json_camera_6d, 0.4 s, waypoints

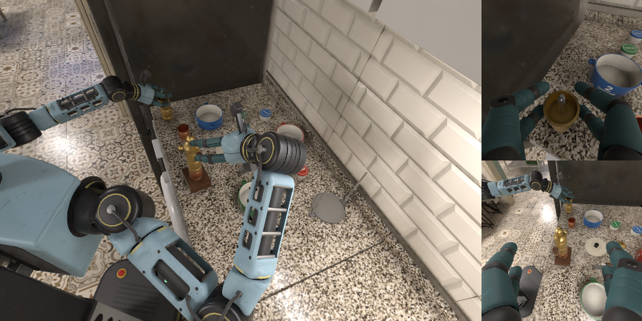R -48 -47 612, -52 -16 84, 82 -37 43, 112, tips 19 -66 131, 19 66 131, -19 66 131, -19 -66 131. L -322 -269 1059, 52 -10 85, 73 57 -38, 31, tips 19 24 131, 19 -24 131, -19 -29 132, -19 29 132. Base. Camera 813, 5 -61 -79
{"right": {"position": [-0.048, -0.047, 0.612], "rotation": [-0.242, -0.914, -0.326, 0.820, -0.373, 0.434], "gripper": 0.112, "thumb": [0.019, -0.066, 0.131], "index": [0.019, 0.066, 0.131], "middle": [-0.019, 0.066, 0.131], "ring": [-0.019, -0.066, 0.131]}, "left": {"position": [-0.322, -0.269, 1.059], "rotation": [0.444, -0.818, -0.366, 0.732, 0.567, -0.379], "gripper": 0.031, "thumb": [0.019, 0.024, 0.131], "index": [0.019, -0.024, 0.131], "middle": [-0.019, -0.029, 0.132], "ring": [-0.019, 0.029, 0.132]}, "base": [0.000, 0.000, 0.000]}

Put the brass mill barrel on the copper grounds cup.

{"right": {"position": [-0.048, -0.047, 0.612], "rotation": [-0.243, -0.913, -0.327, 0.820, -0.373, 0.433], "gripper": 0.112, "thumb": [0.019, -0.066, 0.131], "index": [0.019, 0.066, 0.131], "middle": [-0.019, 0.066, 0.131], "ring": [-0.019, -0.066, 0.131]}, "left": {"position": [-0.303, -0.284, 1.024], "rotation": [0.478, -0.790, -0.383, 0.671, 0.610, -0.421], "gripper": 0.032, "thumb": [0.019, 0.024, 0.131], "index": [0.019, -0.024, 0.131], "middle": [-0.019, -0.006, 0.125], "ring": [-0.019, 0.006, 0.125]}, "base": [0.000, 0.000, 0.000]}
